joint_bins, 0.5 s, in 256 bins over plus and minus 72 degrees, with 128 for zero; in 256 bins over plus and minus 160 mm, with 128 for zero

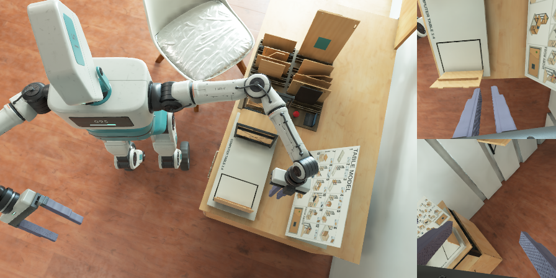R joints 99 47 -64 104 104 -71 -131, 505 -71 501, 38 65 -66, 35 -76 -55, 128. L joints 6 106 -15 71 122 -82 -39, 377 625 298, 18 -19 -97, 27 95 -13, 19. Torso joints 380. Base. Camera 541 380 1482, -31 -1 -95, 1 100 -1

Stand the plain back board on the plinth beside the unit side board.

128 128 128 128 128 128 128 255 146 142 96 130 131 142 153 38 128 128 128 128
